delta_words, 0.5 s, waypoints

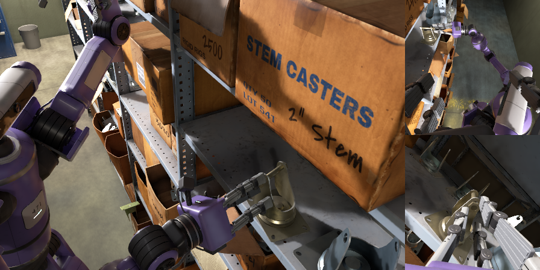R 110 544 521, 79 5 61, 53 -53 -66, 16. L -292 264 824, 31 61 -73, -73 -34 -59, 128. Camera 643, 0 60 80, 100 0 0

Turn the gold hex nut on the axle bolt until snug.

R left 2 down 3 away 2 tipaway 10 tipleft 9 close 4 L right 0 tipleft 1
